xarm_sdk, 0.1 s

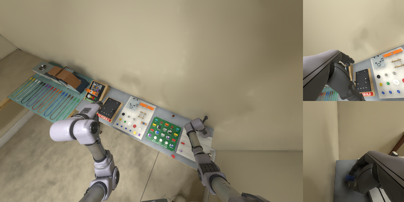R 329 -489 14, 27 -32 -91, -85 -53 -7, 6, tips 15 32 125, 22 62 126, 5 44 74, -11 40 67, -27 37 60. L 428 265 373, 7 6 -100, -99 15 -5, 96, tips 15 12 123, 26 -105 124, 5 -106 125, -16 -106 122, -40 -102 103. Base. Head -6 64. Camera 221 -6 930, 43 -4 -90, -10 -100 0
right.set_servo_cartesian([329.5, -488.5, 14.5, -175.6, -24.6, -60.1])
right.set_gripper_position(50)
right.move_thumb(15.1, 32.2, 124.6)
right.move_index(21.8, 62.0, 125.6)
right.move_middle(5.0, 43.6, 74.1)
right.move_ring(-11.3, 40.1, 66.6)
right.move_little(-27.0, 37.4, 59.7)
left.set_servo_cartesian([427.5, 264.5, 373.2, -176.8, 4.1, -98.6])
left.set_gripper_position(850)
left.move_thumb(15.0, 12.2, 123.0)
left.move_index(25.9, -105.4, 124.4)
left.move_middle(5.0, -106.2, 125.3)
left.move_ring(-16.1, -106.3, 121.7)
left.move_little(-39.7, -101.9, 103.2)
base.move(0.0, 0.0, 0.0)
head.move(-5.7, 64.3)

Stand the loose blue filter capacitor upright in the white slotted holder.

right.set_servo_cartesian([329.5, -488.6, 14.5, -175.6, -24.6, -60.1])
right.set_gripper_position(0)
right.move_thumb(15.1, 37.1, 124.6)
right.move_index(21.8, 57.0, 125.6)
right.move_middle(5.0, 43.6, 74.2)
right.move_ring(-11.3, 40.1, 66.7)
left.move_thumb(15.0, 11.9, 123.1)
left.move_little(-39.5, -102.2, 103.5)
